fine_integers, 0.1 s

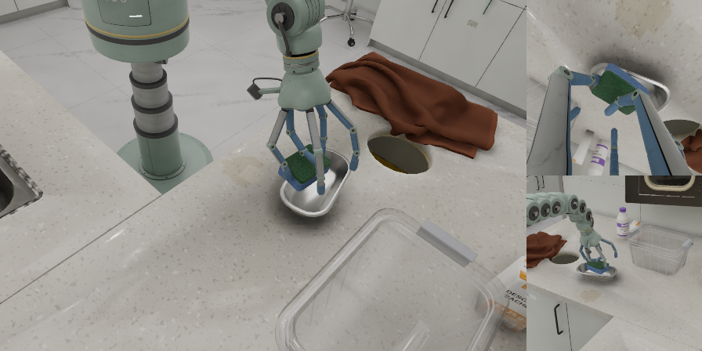R 597 430 911, 27 22 -94, -38 92 11, 107, tips 0 -49 192, -18 6 170, 30 41 192, -47 64 192, -75 -24 192. Camera 1079 260 1429, -66 11 -75, 6 99 9
59692,43048,91114,-5238,27652,2464,10665,0,-4905,19204,-1813,589,17027,2955,4067,19193,-4658,6411,19168,-7528,-2446,19168

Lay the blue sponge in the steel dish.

59533,45060,90921,-7518,27177,2930,9156,0,-4594,19177,-1803,588,17025,2750,3711,19160,-4616,6404,19172,-7582,-2491,19168
